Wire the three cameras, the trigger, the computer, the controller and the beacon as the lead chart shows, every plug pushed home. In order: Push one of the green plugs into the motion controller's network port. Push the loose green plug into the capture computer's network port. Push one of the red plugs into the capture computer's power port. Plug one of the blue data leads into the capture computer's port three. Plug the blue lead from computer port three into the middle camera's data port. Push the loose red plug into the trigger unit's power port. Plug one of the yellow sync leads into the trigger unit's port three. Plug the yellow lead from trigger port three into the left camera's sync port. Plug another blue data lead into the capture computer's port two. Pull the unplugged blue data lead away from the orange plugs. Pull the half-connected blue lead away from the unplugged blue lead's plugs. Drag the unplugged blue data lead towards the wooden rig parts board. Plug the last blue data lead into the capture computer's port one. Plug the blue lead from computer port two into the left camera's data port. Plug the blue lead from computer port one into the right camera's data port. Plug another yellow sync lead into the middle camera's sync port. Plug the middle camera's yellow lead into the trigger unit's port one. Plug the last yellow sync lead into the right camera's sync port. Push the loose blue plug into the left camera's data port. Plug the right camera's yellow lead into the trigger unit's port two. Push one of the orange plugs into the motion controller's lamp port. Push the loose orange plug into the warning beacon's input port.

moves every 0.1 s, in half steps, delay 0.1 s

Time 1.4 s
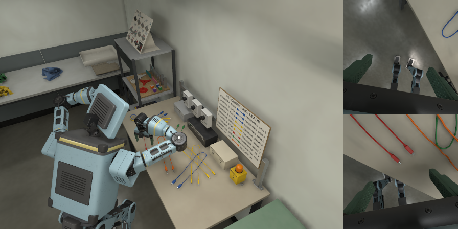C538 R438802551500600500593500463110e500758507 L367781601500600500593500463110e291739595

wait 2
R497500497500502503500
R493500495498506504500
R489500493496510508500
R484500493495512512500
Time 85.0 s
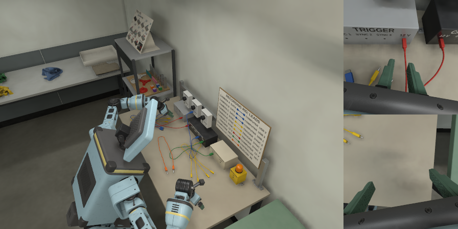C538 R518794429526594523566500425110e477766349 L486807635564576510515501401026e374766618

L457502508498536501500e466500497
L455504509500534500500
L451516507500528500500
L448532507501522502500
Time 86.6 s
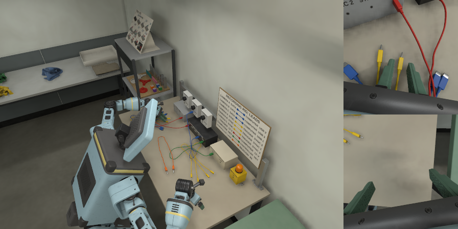C538 R518794429526594523566500425110e477766349 L474823636563577486477500403026e368770617

L507518499
L503512500
hold
L503508500498500501474
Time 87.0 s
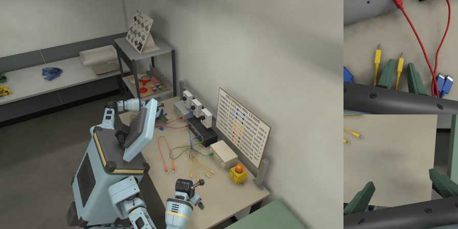C538 R518794429526594523566500425110e477766349 L475825636563576485477500403026e369771617

hold
hold
hold
hold
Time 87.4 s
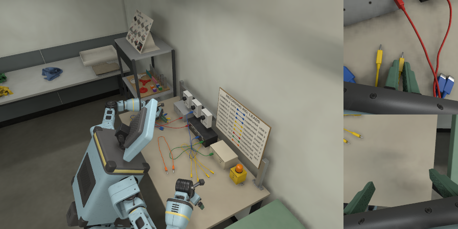C538 R518794429526594523566500425110e477766349 L475825636563576486478500403009e369771617

hold
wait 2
L505488496501498502500
L509466498500492500500
L515430506500486500500
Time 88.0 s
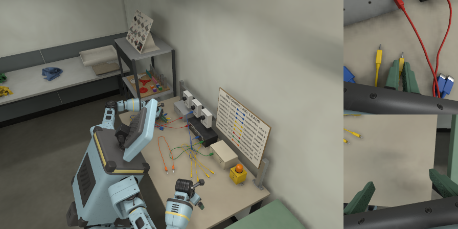C538 R518794429526594523566500425110e477766349 L476824636563577487479500402009e369770617

L519412510500482500500e507474502
L524414513500474500500e513470502
L529432515500468500500
L530460517500464500500
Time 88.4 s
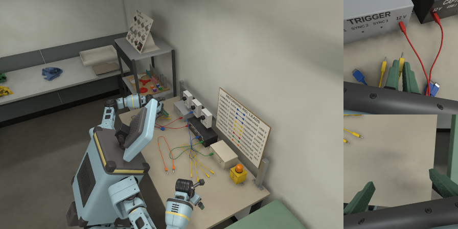C538 R518794429526594523566500425110e477766349 L480807638564577497495500400009e372765618

L530482517500464500500
L529496515500464500500
L529500515500464500500
L529502515502464499500
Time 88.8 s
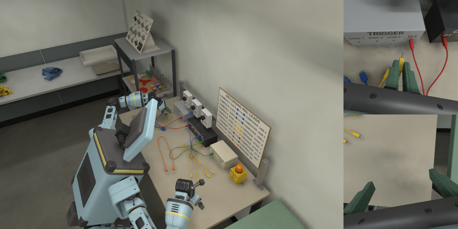C538 R518794429526594523566500425110e477766349 L485803641563577511518500402009e376763618

L527510516502464499500
L522540513500474500500e530500501
L515566508500486500500e527506501
L508560506500494500500e516512500
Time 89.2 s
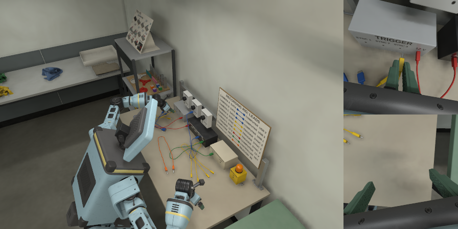C538 R518794429526594523566500425110e477766349 L491809644558577527542500409009e384763618

L503538503
L500516500
hold
hold
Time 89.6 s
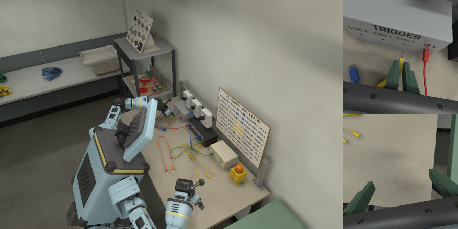C538 R518794429526594523566500425110e477766349 L492816645558577528544500410009e385765618

hold
L510504505500498500500
L516508510
L518506509
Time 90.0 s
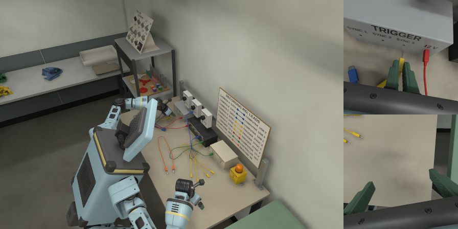C538 R518794429526594523566500425110e477766349 L494817646558577528544500410009e387765618

L514502507
L512500505
L511500507
L511500507
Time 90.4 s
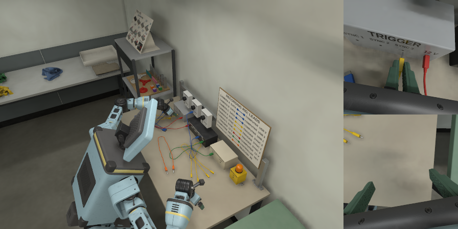C538 R518794429526594523566500425110e477766349 L497817647558577528544500410009e390765617

L511500507
L508500504
L504498502500500500500
hold
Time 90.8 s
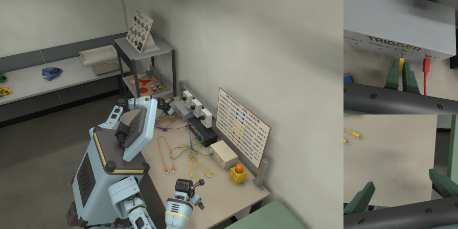C538 R518794429526594523566500425110e477766349 L498817648557577528544500410009e392765617

hold
L512500505500500497500
L519502510502500496500
L522504510503500495500
L522504510503500495500
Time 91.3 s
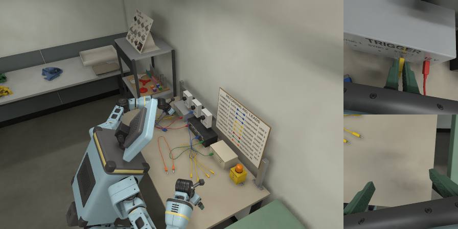C538 R518794429526594523566500425110e477766349 L499817648558577528544500410009e393766617

hold
L514504507
hold
hold
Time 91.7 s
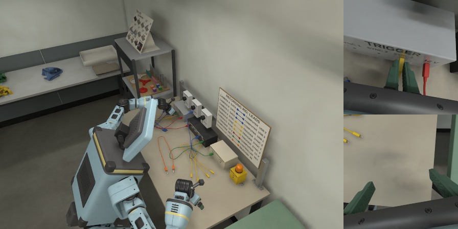C538 R518794429526594523566500425110e477766349 L500817649558576529544500410009e394766617

L510502505
L504500502502500499500
L500500500500500500500
L499498498
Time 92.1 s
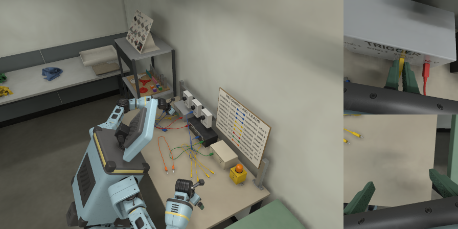C538 R518794429526594523566500425110e477766349 L500817649558576529544500410009e393766617

hold
hold
L499498498498500501516
hold
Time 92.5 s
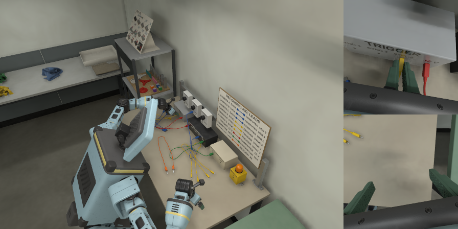C538 R518794429526594523566500425110e477766349 L500817649558576528544500410009e393766617

hold
hold
L499500498
L490492495
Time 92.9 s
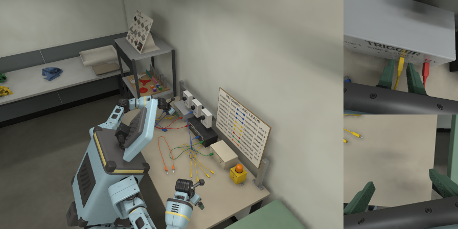C538 R518794429526594523566500425110e477766349 L500817649558577528544499410025e393766617

L482480491
L471470488
L466466484e461482504
L473472486
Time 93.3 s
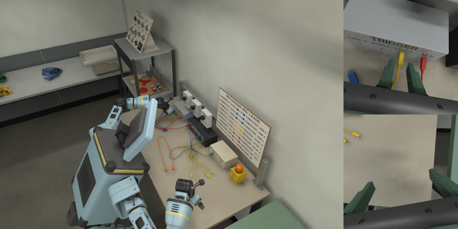C538 R518794429526594523566500425110e477766349 L494811646558576528544500410025e387763618

L484482490
L493494495
hold
L498500501
